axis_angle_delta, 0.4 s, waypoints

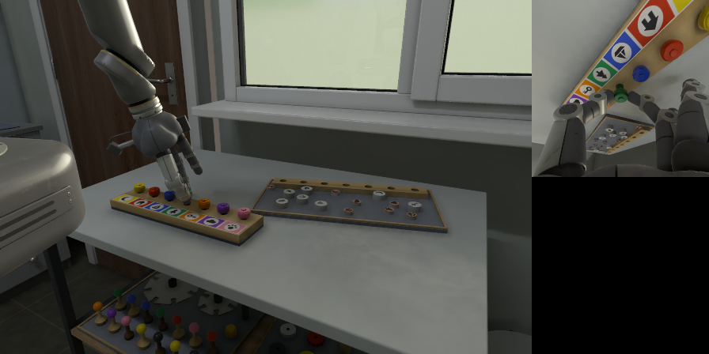R 522 17 59, 17 -24 -96, 90 44 5, 21, tips 0 -22 175, 30 108 170, 0 22 178, -30 101 174. Base. Camera -116 -360 351, 90 27 -35, 28 -96 -2

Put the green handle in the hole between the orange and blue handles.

position: 0.0 0.0 -1.0; gripper: 0.6; thumb: 0.0 1.4 -0.5; index: 0.0 0.0 0.0; middle: 0.0 -2.2 -0.8; ring: 0.0 0.0 0.0
base: 0.0 0.0 0.0
